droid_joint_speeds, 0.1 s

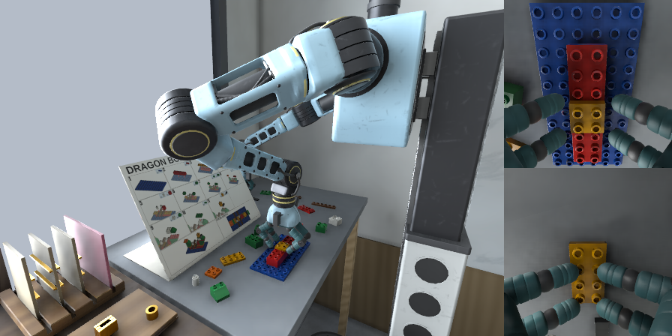R joints 68 14 -105 38 -87 60 -57, 571 -187 2, 0 0 -100, -13 -99 0, 14, tips 19 -15 109, 19 15 109, -19 15 109, -19 -15 109. L joints 67 37 -125 127 -138 67 -73, 223 115 22, 0 -1 -100, -100 -2 0, 38, tips 19 27 112, 19 -27 112, -19 -28 112, -19 27 112. Torso joints 756. Base. Camera -44 688 421, 52 -81 -26, -84 -54 0

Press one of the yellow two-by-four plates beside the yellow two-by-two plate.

[0.00, 0.00, 0.00, 0.00, 0.00, 0.00, 0.00, 1.00, 0.000, 0.010, -0.008, 0.000, -0.012, -0.007, 0.000, 0.000, 0.000, 0.000, 0.000, 0.000, 0.03, 0.02, 0.01, 0.06, 0.03, 0.04, 0.00, 0.66, 0.000, 0.000, 0.000, 0.000, 0.000, 0.000, 0.000, 0.000, 0.000, 0.000, 0.000, 0.000, 0.000, 0.000, 0.000, 0.00]
